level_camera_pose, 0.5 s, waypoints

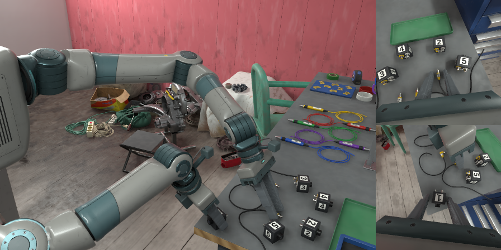R 77 679 747, 42 87 27, 54 0 -84, 58. L 249 687 784, 41 87 -28, -56 0 -83, 31. Camera 705, 0 47 88, 100 -1 0
R519670437542587527554500416058 L562672446541587472444500417031

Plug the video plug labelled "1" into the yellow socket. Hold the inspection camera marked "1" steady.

R519670437542587527554500416018 L562672446542586472444500417000
